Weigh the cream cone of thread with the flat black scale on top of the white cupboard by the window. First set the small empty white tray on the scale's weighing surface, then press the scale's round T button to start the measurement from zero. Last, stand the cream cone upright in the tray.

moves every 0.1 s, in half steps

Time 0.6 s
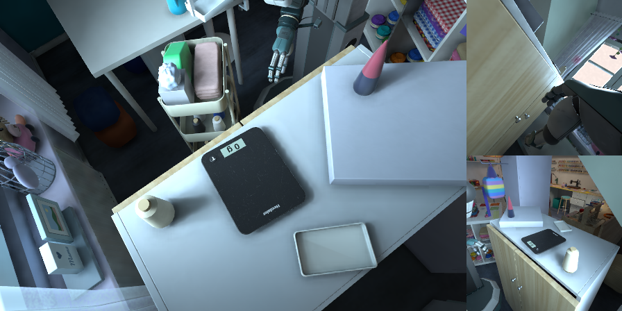C567 R512691399481585451463448423067t515506625i521587626m504589625e507596395

R450426456490508509500t500512500i500490500m500488500
R450424454489508510500t500512500i500489500m500488500
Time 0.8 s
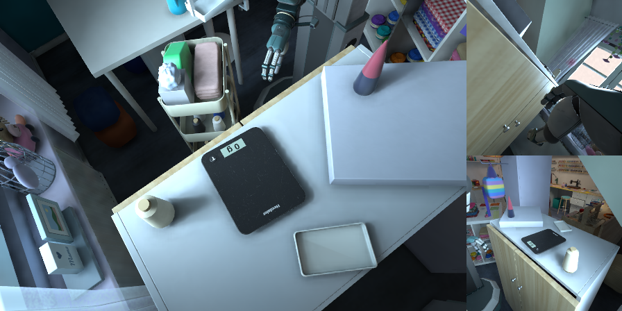C567 R507683394477583449462444426054t515513624i521581626m504582625e504586395

R454422451490506509500t500510500i500489500m500488500
R456420446491504509500t500508500i500495500m500495500
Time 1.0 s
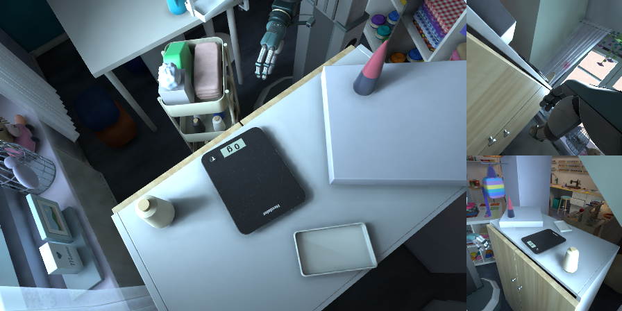C567 R502675388474580447463440429040t515519624i521574626m504574625e502576397

R462420444493500510500t500502500i500496500m500495500
R470422440495498511500t500503500
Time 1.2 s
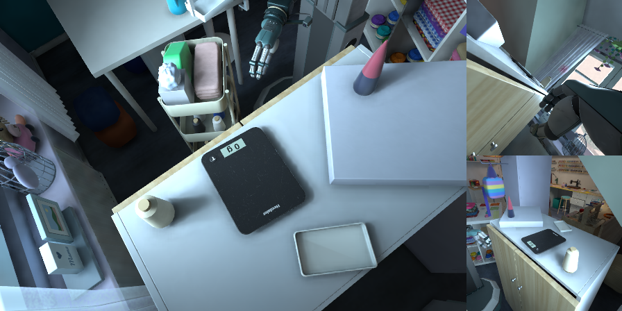C567 R498666382471578445465438430037t515521625i521572626m504573625e503565399

R476424435496496509500t500503499i500495499m500497499
R486426428499492506500t500500499i500499500m500499500
